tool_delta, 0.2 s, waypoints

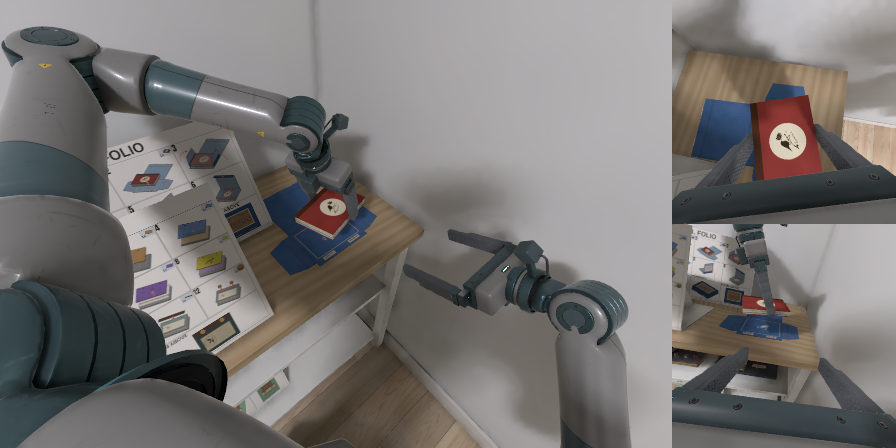R 200 479 381, -53 43 73, 79 -7 62, 128. L -9 479 528, 18 94 28, 84 0 -54, 107. Base. Head 32 46. Camera 587, 0 72 70, 100 0 0

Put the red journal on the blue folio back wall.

R517503556504487504500 L486491538493501520488 B500500500
